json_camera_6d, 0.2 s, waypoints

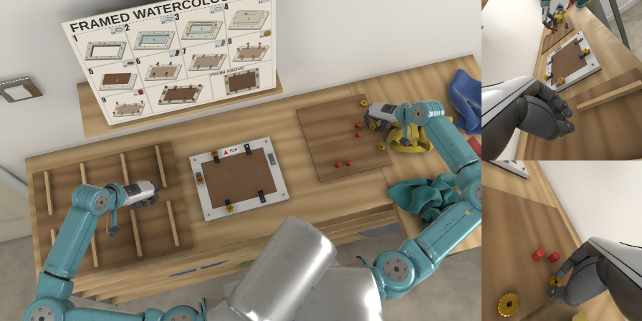R 422 -112 1449, 0 36 93, -77 -59 22, 7, tips 15 30 124, 16 60 125, 6 44 70. L -267 118 1294, 0 35 93, -81 54 -21, 5, tips 15 -37 125, 24 -57 125, 6 -57 126. Base. Camera 2159, 0 -36 -93
{"right": {"position": [0.422, -0.112, 1.449], "rotation": [-0.635, 0.720, -0.278, -0.772, -0.595, 0.224], "gripper": 0.007, "thumb": [0.015, 0.030, 0.124], "index": [0.016, 0.060, 0.125], "middle": [0.006, 0.044, 0.070]}, "left": {"position": [-0.267, 0.118, 1.294], "rotation": [0.583, 0.760, -0.289, -0.813, 0.545, -0.206], "gripper": 0.005, "thumb": [0.015, -0.037, 0.125], "index": [0.024, -0.057, 0.125], "middle": [0.006, -0.057, 0.126]}, "base": [0.000, 0.000, 0.000]}

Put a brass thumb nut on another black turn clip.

{"right": {"position": [0.412, -0.119, 1.430], "rotation": [-0.636, 0.722, -0.273, -0.772, -0.592, 0.230], "gripper": 0.000, "thumb": [0.016, 0.040, 0.122], "index": [0.018, 0.051, 0.122], "middle": [0.007, 0.044, 0.066]}, "left": {"position": [-0.266, 0.118, 1.294], "rotation": [0.583, 0.760, -0.288, -0.813, 0.545, -0.206], "gripper": 0.005, "thumb": [0.015, -0.036, 0.125], "index": [0.024, -0.057, 0.125], "middle": [0.006, -0.057, 0.126]}, "base": [0.000, 0.000, 0.000]}
